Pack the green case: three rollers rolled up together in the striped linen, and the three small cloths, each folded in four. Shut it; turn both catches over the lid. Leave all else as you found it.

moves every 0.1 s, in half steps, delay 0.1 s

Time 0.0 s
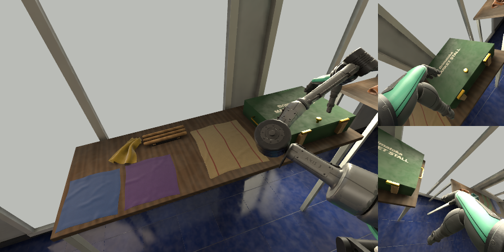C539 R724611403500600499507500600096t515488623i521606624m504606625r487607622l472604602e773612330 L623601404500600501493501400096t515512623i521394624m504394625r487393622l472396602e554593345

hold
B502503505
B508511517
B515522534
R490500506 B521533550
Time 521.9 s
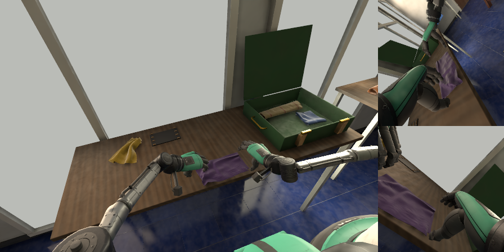C539 R551657381482590540461456581085t515496624i521597625m504596625r488597622l472596607e653605344 L494654365505595531409518462050t515486624i521421625m504421625r488420622l472418609e452585266

R494480506484484491500 L468482503487470483500
R493482505483482490500 L467480502487470483500
R494482506483482490500 L467480502487470483500
R494484506484484491500 L471482502488472484500
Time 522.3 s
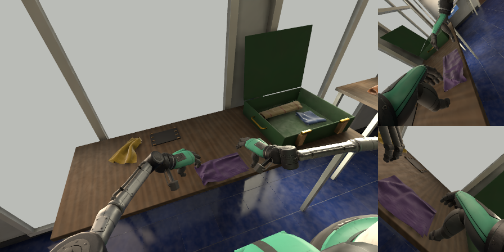C539 R549654381484595527449469580085t515497624i521597625m504596625r488597622l472596607e654599346 L487651365511596524422524443050t515486624i521421625m504421625r488420622l472418609e452584263

R495486504486486492500e500468512 L474484501492476486500
R495488504489488496500 L481486501493482489500
R496490502492492498500 L486490501495486493500
hold
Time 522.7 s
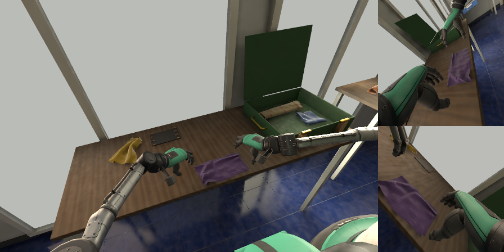C539 R549651382487598518441478577085t515497624i521597625m504596625r488597622l472596607e654594348 L483648366517596520434526430050t515486624i521421625m504421625r488420622l472418609e451583261

R500498500
hold
hold
R496502500499494497500t500495500i500505500m500506500r500505500l500506497 L498500496500496500500t500505500i500495500m500495500r500495500l500495500
R489504498499486497500t500491499i500509499m500510500r500510500l500507496 L495500493497492501500t500508500i500493500m500493500r500493500l500492500
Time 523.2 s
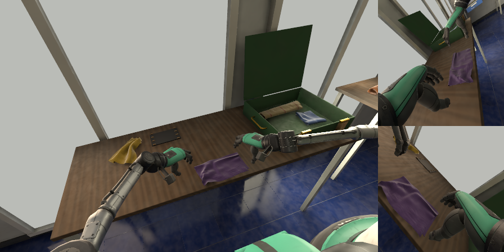C539 R548651382487598516440479577085t515496624i521597625m504597625r488597622l472596607e654594348 L482647366517596520436526428050t515486624i521420625m504420625r488420622l472418609e451583261

R481508496499478497500l500507496 L493500489497488501500i500494500r500494500
R477510496499472495500 L492498486497484501500m500497500
R475510495499470495500l499504498 L487498486497482501500t500501500
R475510495499468495500 L490498485497482501500
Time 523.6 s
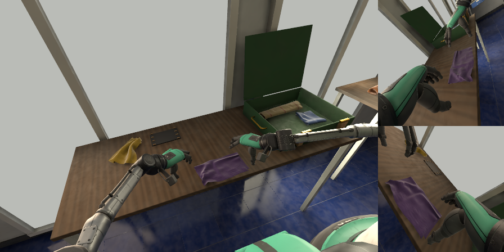C539 R545653381488598513427482566096t515488623i521606624m504606625r488607622l473601604e651592350 L481647363515597520443525422064t515493624i521414625m504414625r488413622l472410609e450581257

R475512495496468495500 L490500485497482501500
R474512497497470494500 L490500485499482502500
R474510497499470495500e471476514 L487500486499482502500
R475510495499470495500 L490500485497482501500
